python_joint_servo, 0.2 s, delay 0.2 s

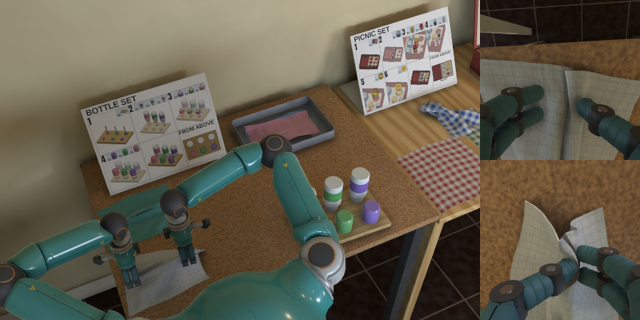R joints 127 40 -82 111 -78 83 105, 396 22 72, 0 -1 -100, -99 15 0, 0, tips 0 7 141, 12 22 145, -12 22 145. L joints 127 76 -97 126 -80 74 65, 420 183 43, -1 0 -100, 99 -15 -1, 30, tips 0 24 145, 12 -23 146, -12 -23 147. Torso joints 372. Base. Camera -505 199 1405, 63 -26 -73, -43 -90 -6
right.servo_j([2.219, 0.703, -1.439, 1.930, -1.370, 1.446, 1.837])
right.gripper.move(0.000)
right.move_thumb(0.000, 0.007, 0.141)
right.move_index(0.012, 0.022, 0.145)
right.move_middle(-0.012, 0.022, 0.145)
left.servo_j([2.213, 1.325, -1.702, 2.195, -1.401, 1.283, 1.130])
left.gripper.move(0.030)
left.move_thumb(0.000, 0.024, 0.145)
left.move_index(0.012, -0.023, 0.146)
left.move_middle(-0.012, -0.023, 0.147)
torso.move(0.372)
base.move(0.000, 0.000, 0.000)

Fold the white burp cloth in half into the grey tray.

right.move_thumb(0.000, 0.028, 0.125)
right.move_index(0.012, 0.000, 0.137)
right.move_middle(-0.012, 0.000, 0.137)
left.servo_j([2.215, 1.371, -1.693, 2.300, -1.416, 1.284, 1.193])
left.gripper.move(0.029)
left.move_middle(-0.012, -0.023, 0.146)
